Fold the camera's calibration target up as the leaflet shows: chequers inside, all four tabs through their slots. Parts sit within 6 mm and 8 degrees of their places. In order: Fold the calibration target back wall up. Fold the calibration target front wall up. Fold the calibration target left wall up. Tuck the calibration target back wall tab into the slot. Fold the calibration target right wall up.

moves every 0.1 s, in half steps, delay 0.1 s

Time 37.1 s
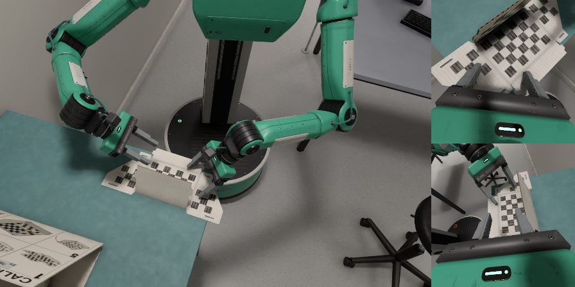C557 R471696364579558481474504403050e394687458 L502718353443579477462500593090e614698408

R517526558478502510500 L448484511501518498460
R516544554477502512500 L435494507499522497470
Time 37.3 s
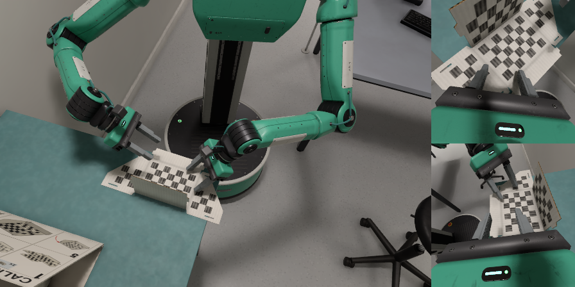C557 R473698370577559476473496404050e393687463 L499716354442579480466499594051e612697407

R513560538477502512500 L437498499499522497500
R512566523485500508500 L456506486500514500500
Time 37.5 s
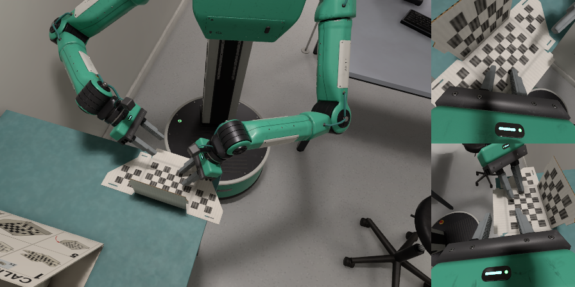C557 R474703375574560471473487405050e393687471 L492716354442580484474500597031e606695404

R511562512492500504500 L478510478500506500500
R511552506 L495512482
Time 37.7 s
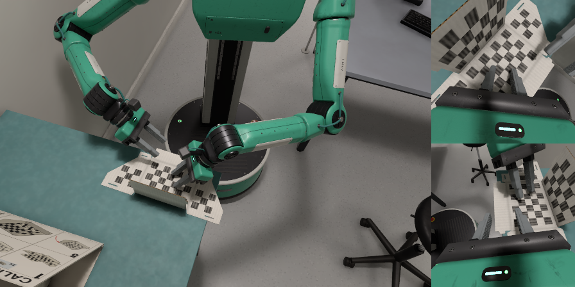C557 R475710376573560468474482405050e394689476 L487717352441580487478500598031e601693401

R506538500499500502500 L500512494
R501520490 L501514503
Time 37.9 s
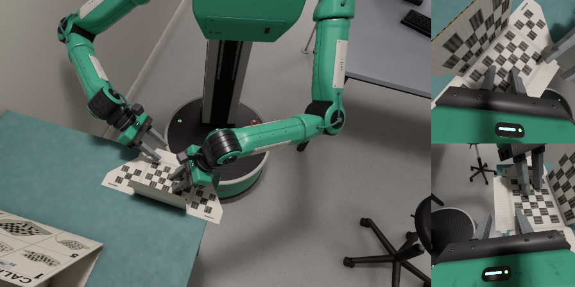C557 R476715377573560468474481405050e396691478 L487718350441580487479500598031e600692401

R496508480 L501512503
R497502484 L501514503
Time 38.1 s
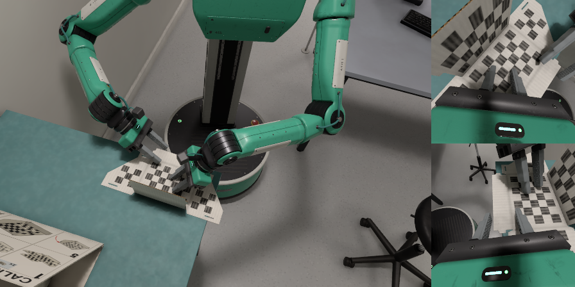C557 R476717375573560468474481405050e397692477 L487719350441580487479501598030e600692401

hold
R498500493
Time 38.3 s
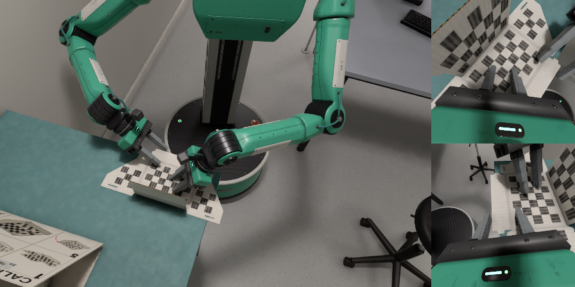C557 R475717374573561468474482405051e397692476 L487719350441579486478501598030e600692401

hold
R499498496
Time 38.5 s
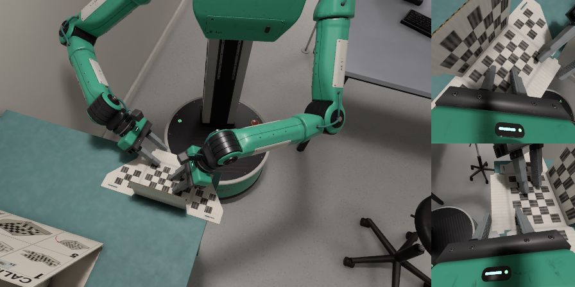C557 R475717374573561469474482405051e397693476 L487719350441579486478501598030e600692401

R499492496
R499486496
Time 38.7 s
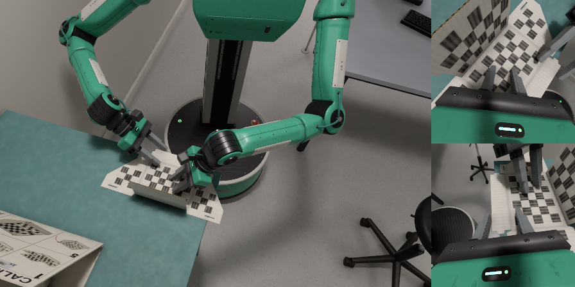C557 R475717374573561469474482405051e397693476 L487719350441579486478501598030e600693401

R500476494
R499470491
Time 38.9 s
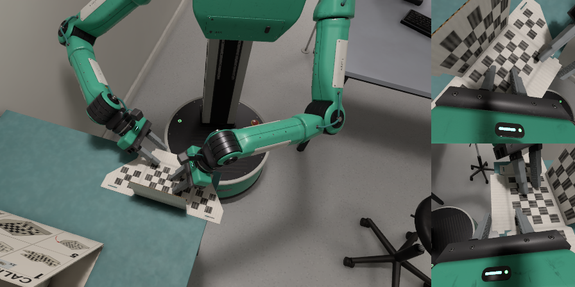C557 R475716374573561469474482405051e397692475 L487719350441579486478501598030e600693401

R497468484505502497500
R495470477512502495500
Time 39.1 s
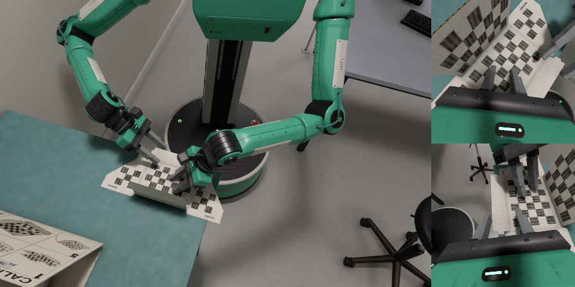C557 R475713373573561469474482405050e396691474 L487719350441579486478501598030e600693401

R493478468518500495500
R492486466521500494500
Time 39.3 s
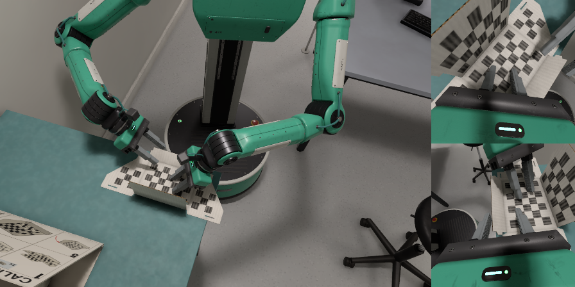C557 R474710371574561472474488404051e395691471 L487719350441579486478501598030e600693401

R495504477516502495500
R500520494509502497486
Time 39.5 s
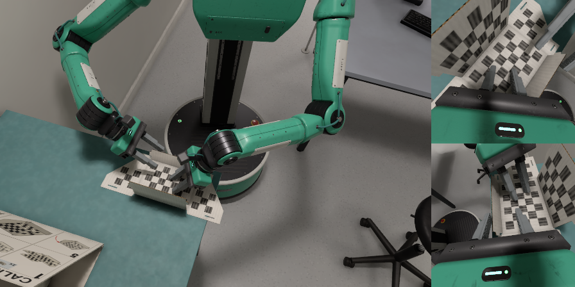C557 R473709368576562477474497404050e396690465 L487719350440579486478501598030e600693401

R503526509
R505526516502500501471
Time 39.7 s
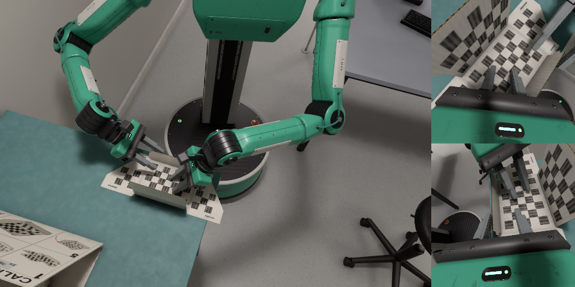C557 R474712368576561479474500404037e396691464 L487719350440579486478501598030e600693401

R505516516e508508515
R505508512
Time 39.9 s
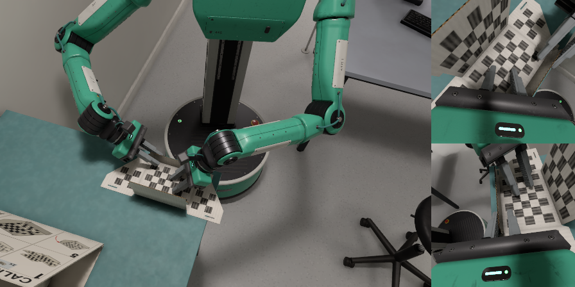C557 R474715369576562479474500404018e397692466 L487719350440579486478501598030e600693401

hold
hold
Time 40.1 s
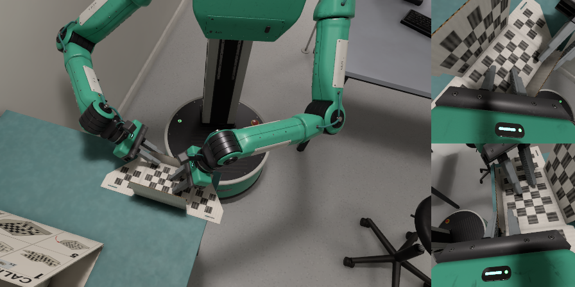C557 R474715370576561479474500404018e397692467 L487719350440579486478501598030e600692401

hold
R502498501500500500481
hold
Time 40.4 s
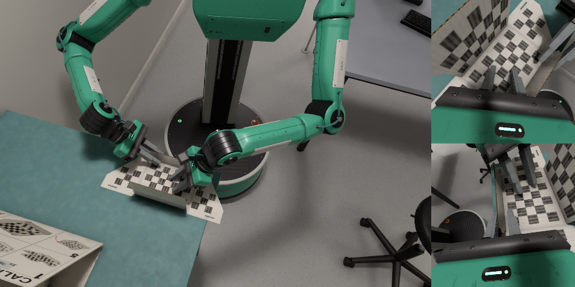C557 R474715370576561479474500404018e397692467 L487719350440579486478501598030e600692401

hold
hold
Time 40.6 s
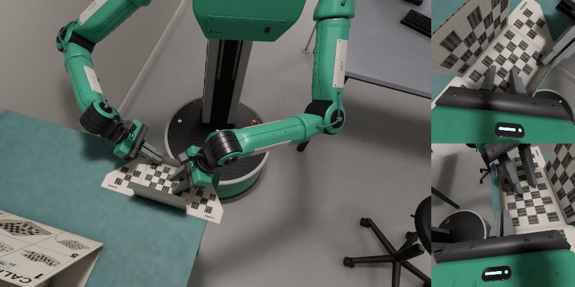C557 R474715370576561479473500404002e397692467 L487719350440579486478501598030e600692401

hold
hold
hold
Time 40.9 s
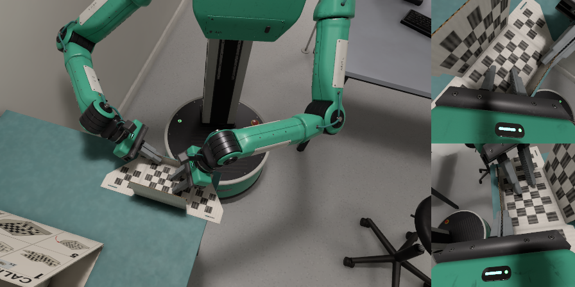C557 R474715370576561478473500404001e397692467 L487719350440579486478501598030e600692401

R501500503500498500500
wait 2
L510490503501500503500
L520466498500500506500
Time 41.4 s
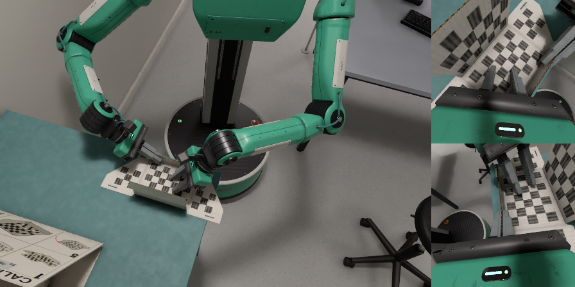C557 R474715370576561478473500404001e397692468 L487719350440579486478501598030e600692401

L540446481496498513500
R503500503 L559448466495498517500
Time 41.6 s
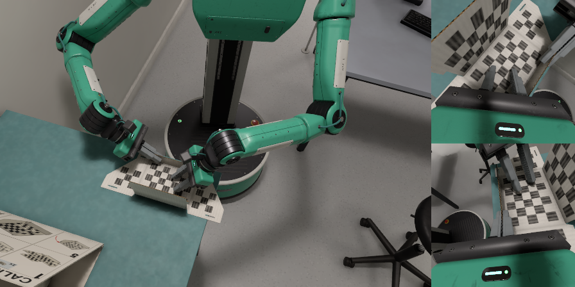C557 R474715370576561479473500404001e397692467 L488716350439578486478500598031e602692401

L575466455496496518500e559506513
L580482446496496518500
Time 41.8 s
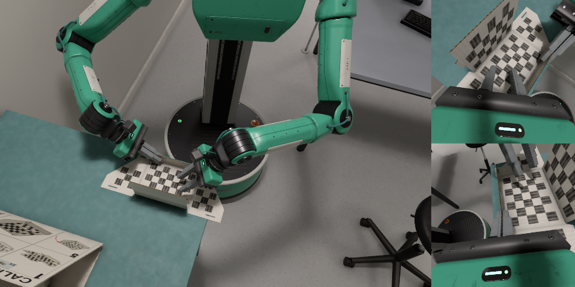C557 R474715370576561479473500404001e397692467 L494710347434574484477501597031e608692402

R501498503498500493500 L581492442496498518500
R499496502496500486500 L584494441496498518500
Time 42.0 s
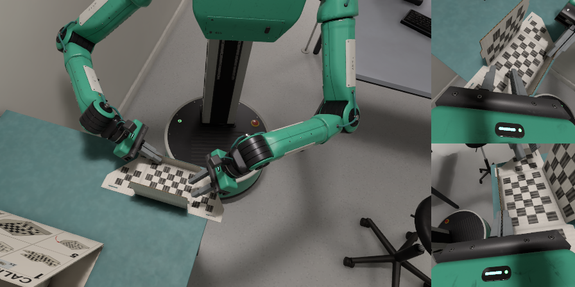C557 R474715371576561479473500404001e397693467 L502708341430569482476501597031e614693403

R499496504497500484500 L584494441495496517500
R499496504496500486500 L581498444495496517500
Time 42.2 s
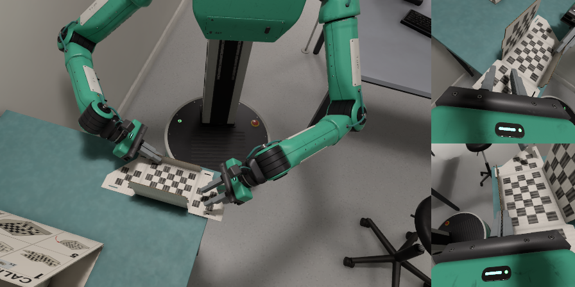C557 R474715371579557478473500404001e398694469 L511708335426564481475500597031e620693405

R499498502497500491500 L571512449495498515500
L560530456498498512500
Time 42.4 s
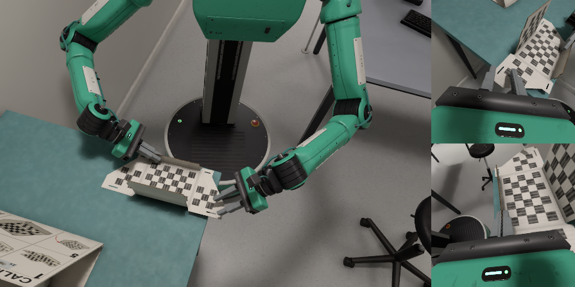C557 R474714371582553477474500404001e399695471 L520707328422559478474501596031e625693407

L535544476499498508500
L511546491
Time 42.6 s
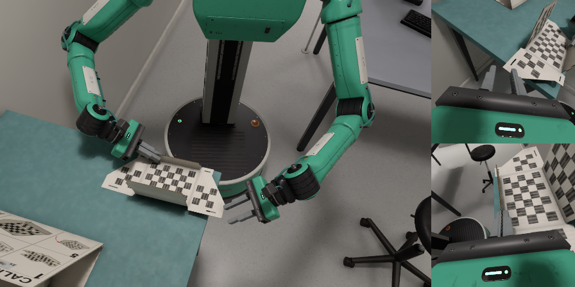C557 R474714371583551477474499404001e399695471 L526710324420556478473500596031e627694409

L486530506
L469508511
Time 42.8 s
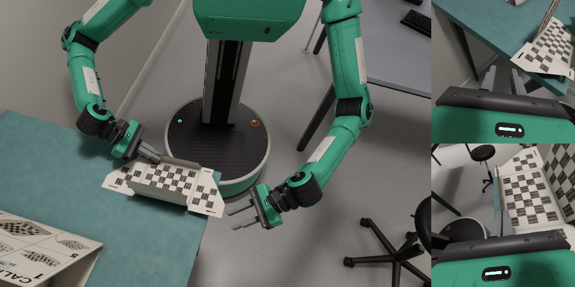C557 R474714371583551477474500404001e399695471 L528716322419554477473500596031e626695410

R502502501502500507500 L467486512
R504504501505500512500 L474472510e483498493
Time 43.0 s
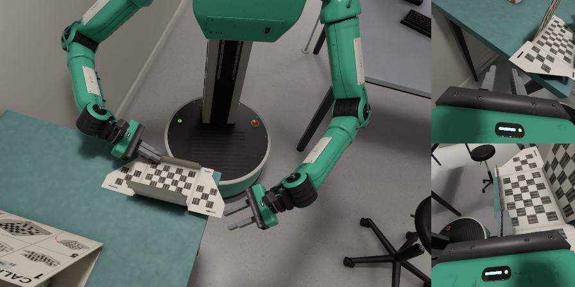C557 R474714371583551477474500404001e399695471 L525717323419554477473500596031e624696410

R504508499505500516500 L472456510
R504510499503500516500 L462448513
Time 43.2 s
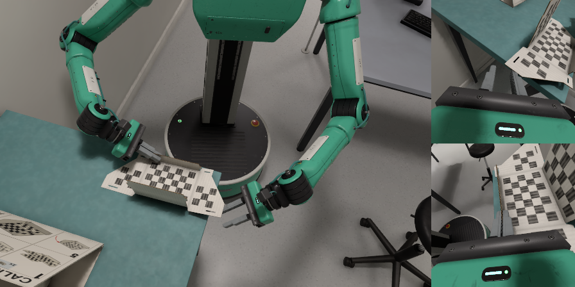C557 R474714371580555478473500404001e398694470 L522714324419554477473500596030e623696409

R504512501503500509500 L455448515
R502514501 L455456517
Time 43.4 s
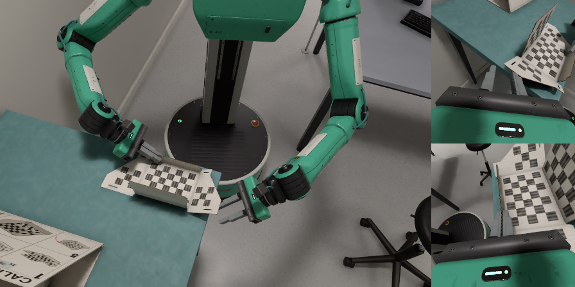C557 R474715371577560478473499404001e397692468 L518709325419554477473500596030e622695408

R502514501 L460468514
L465478512
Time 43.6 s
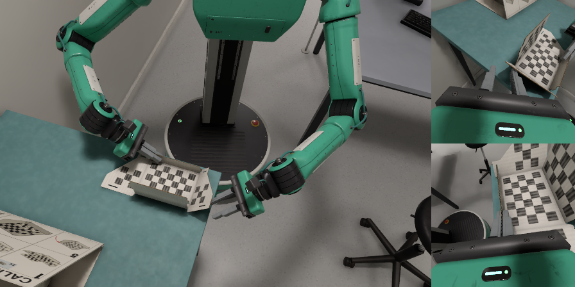C557 R474715371576561479473500404001e397692468 L513704327419554477473500596030e619693406

L470486509
L477490507
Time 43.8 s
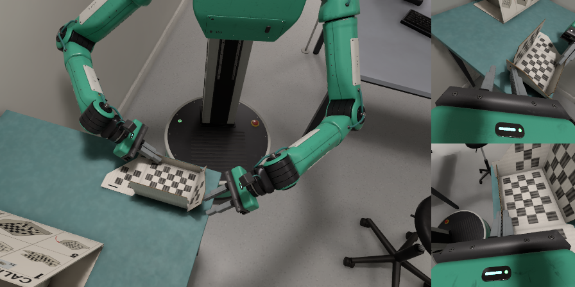C557 R474715371576561479473500404001e397692468 L509702328419554477473500596030e617693405

L479492508
L481494507
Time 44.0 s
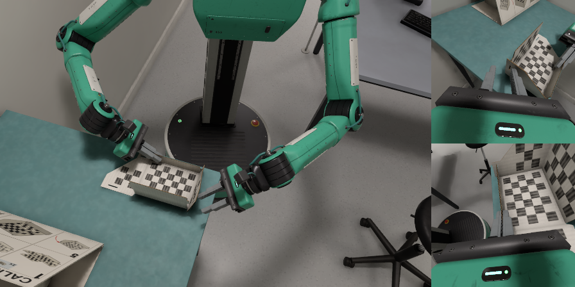C557 R474715371576561479473500404001e397692468 L506701329419554477473500596030e616693404

L488496505
hold
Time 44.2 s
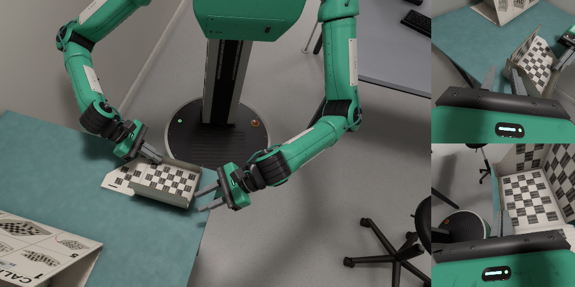C557 R474715371576561479473500404001e397692468 L504701329419554477473500596030e614693404

hold
hold
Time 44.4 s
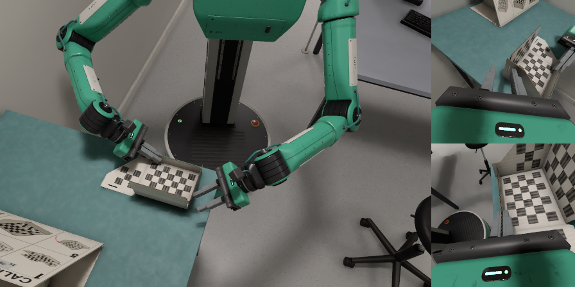C557 R474715371576561478473500404001e397692468 L504701329419554477472500596030e614693404

R502508501501500503539 L499500502
R501498503 L501500503
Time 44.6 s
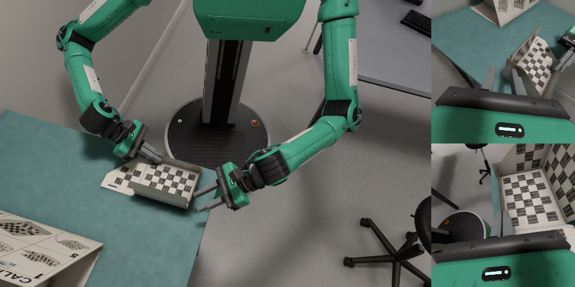C557 R474715371576561478473500404003e397692468 L504701329419554477472500596030e614693404

R497462501
R491430503499498497500
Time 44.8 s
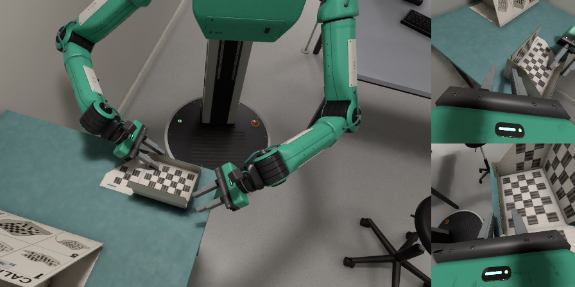C557 R474715370576562479473500404040e397692468 L503701329419554477473500596031e614693404

R485410489
R481404469499500497500
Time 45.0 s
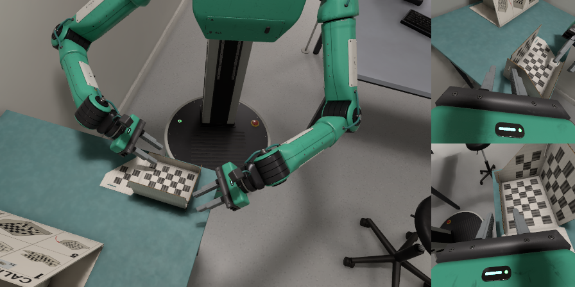C557 R473707370577561479473500404040e395690467 L504701329419554477473500596031e614693404

R477412442499500497500
R476432425499500496500
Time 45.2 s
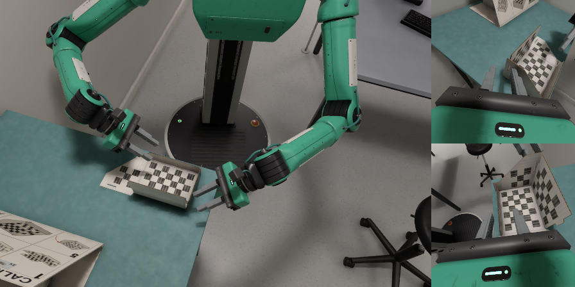C557 R470697366577560478473500404040e393686463 L504701330419554477473500596031e614693404

R474456410499500496500 L502498501
R475476406e531508415
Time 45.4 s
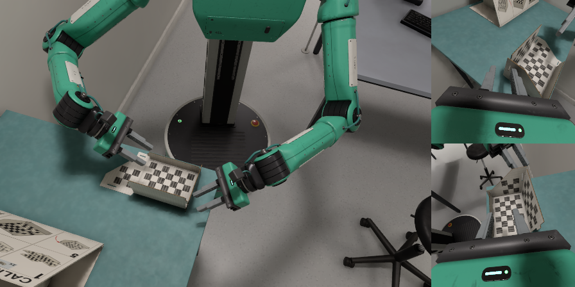C557 R467691357578559478473500404040e393685455 L504701329419554477473500596031e614693404

R478492417499500497500
R486500439
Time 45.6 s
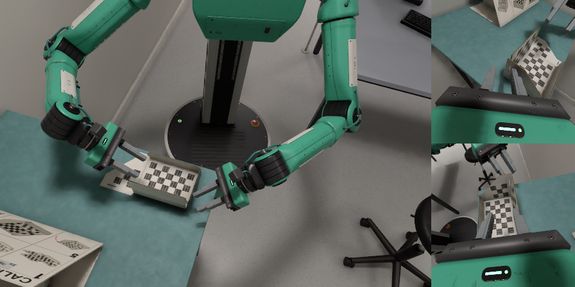C557 R465689347579558479473501404040e396685446 L504701329419554477473500596031e614693404

R491500468
hold
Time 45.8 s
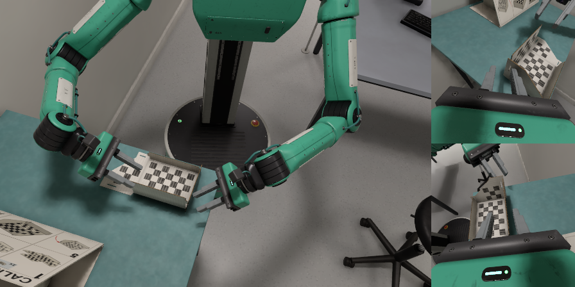C557 R463689341579557479474501404040e398686440 L504701329419554477473500596031e614693404

R502498501
hold
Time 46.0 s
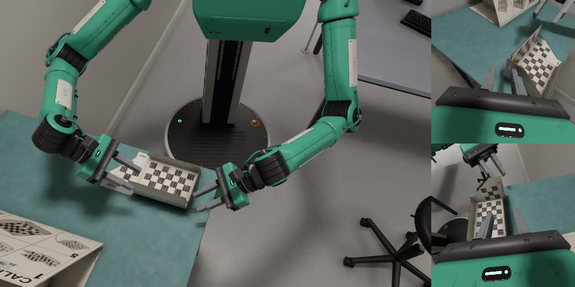C557 R463689341579557478473500404040e399686439 L504701329419554477473500596031e614693404

R503504503
R507524504
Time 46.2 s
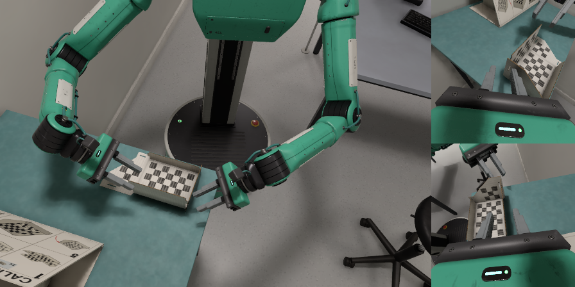C557 R463689341579558478473500404040e399686439 L504701329419554477473500596031e614693404

R515546507498502499500
R518552510
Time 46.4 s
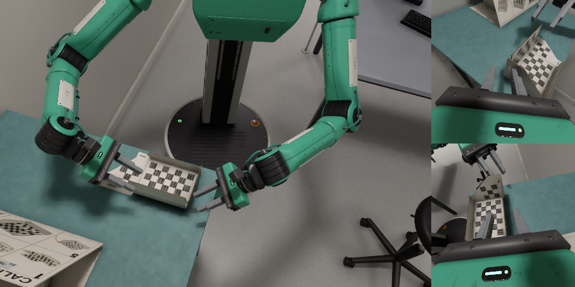C557 R464693341579558478473500404040e399687440 L504701329419554477473500596031e614693404

R516546509500502500500
R509526505
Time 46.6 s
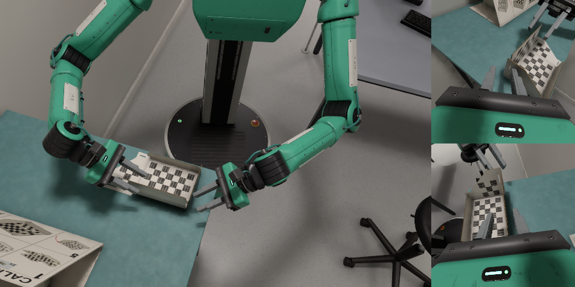C557 R465698342579557477472500404040e400689442 L504701329419554477473500596031e614693404

hold
hold
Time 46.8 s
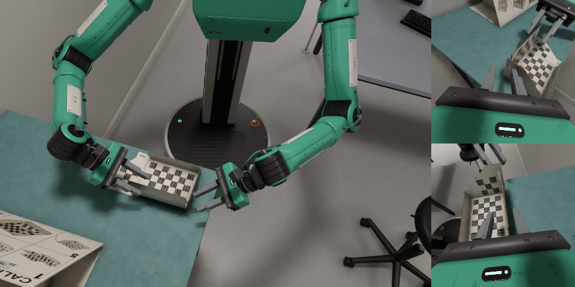C557 R466701342579557477472500404040e401690443 L504701329419554477473500596031e614693404

R501498503500500500460
hold
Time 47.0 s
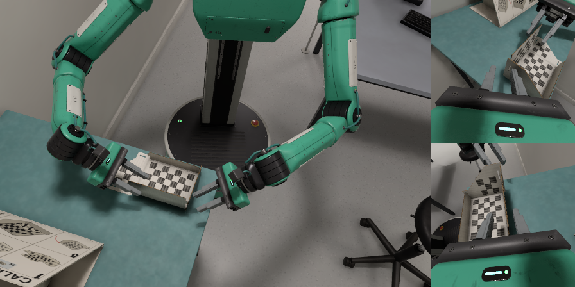C557 R466701342579557477472500404040e401690443 L504701329419554477473500596031e614693404

hold
hold
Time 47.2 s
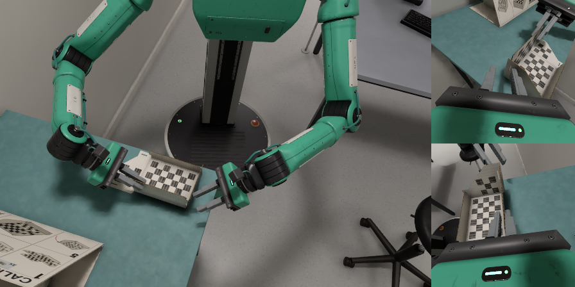C557 R466701342579557477472500404002e401690443 L504701329419554477473500596031e614693404

L501498503
R502500501502500501500 L494498504
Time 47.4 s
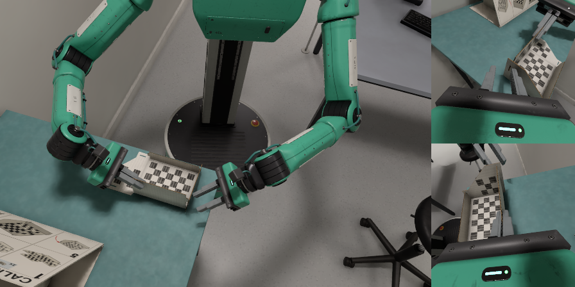C557 R466701342579557477472500404001e401690443 L504701329419554477473500596031e614693404

R502502501 L487498506
L487498506
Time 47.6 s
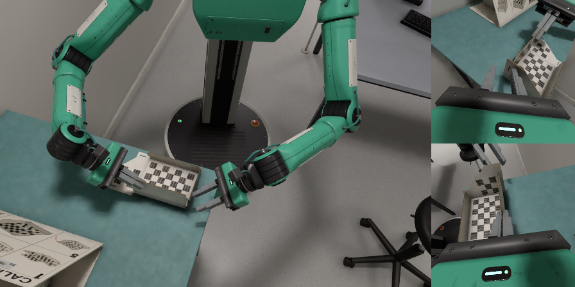C557 R466701342579557477472501404001e401690443 L503701330419554477473500596030e614693404

R503504503 L492498506
R503504503497500501500 L494498504
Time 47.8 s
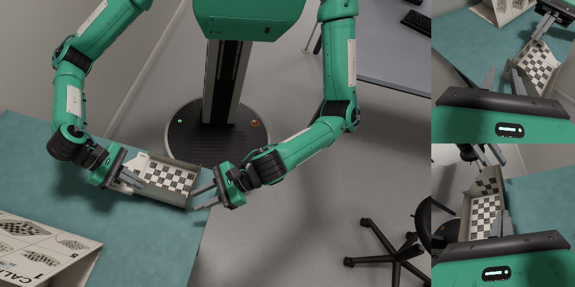C557 R466701342579557478472501404001e401690442 L502701330419554477472500596030e613693404

R503504505496500501500 L494498504
R503504505496500501500 L492498504
